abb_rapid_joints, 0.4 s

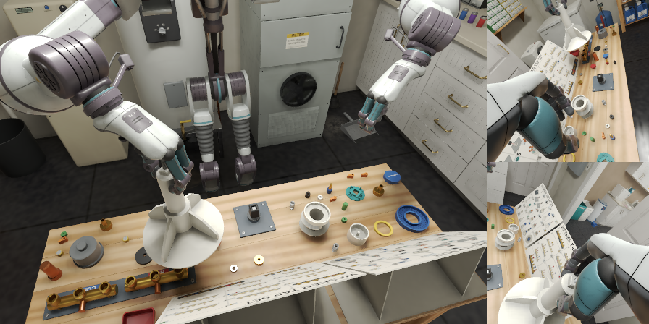R joints 64 51 -43 107 76 -76 -2, 671 -207 403, 1 1 -100, 69 73 1, 32, tips 22 31 153, 34 84 155, 9 83 154. L joints 47 80 -42 117 100 -58 -30, 527 359 330, 0 0 -100, -53 85 0, 39, tips 21 -28 153, 34 -87 155, 9 -88 154. Torso joints 564. Camera 1079 -138 835, -68 15 -72, 23 97 -2
T_ROB_R: MoveAbsJ [63.6,50.9,-43.0,107.2,75.7,-75.7,-2.3], vmax, fine, tool0;
T_ROB_R: g_MoveTo 32.4;
T_ROB_R: Set_thumb [22.1,30.6,153.2];
T_ROB_R: Set_index [33.7,84.0,154.7];
T_ROB_R: Set_middle [8.5,82.8,154.4];
T_ROB_L: MoveAbsJ [46.9,80.1,-42.2,116.6,99.6,-58.2,-30.3], vmax, fine, tool0;
T_ROB_L: g_MoveTo 38.6;
T_ROB_L: Set_thumb [21.4,-28.4,153.4];
T_ROB_L: Set_index [33.5,-87.1,154.7];
T_ROB_L: Set_middle [9.1,-87.6,154.3];
Set_torso [563.9];

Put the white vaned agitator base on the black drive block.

T_ROB_R: MoveAbsJ [63.6,45.3,-45.6,111.5,79.1,-77.2,-8.2], vmax, fine, tool0;
T_ROB_R: g_MoveTo 17.9;
T_ROB_R: Set_thumb [24.3,64.6,142.2];
T_ROB_R: Set_index [31.4,66.1,149.7];
T_ROB_R: Set_middle [8.1,66.7,148.1];
T_ROB_L: MoveAbsJ [46.8,80.2,-42.2,116.6,99.6,-58.1,-30.3], vmax, fine, tool0;
T_ROB_L: g_MoveTo 39.0;
T_ROB_L: Set_thumb [21.6,-27.8,153.4];
T_ROB_L: Set_index [33.5,-87.2,154.7];
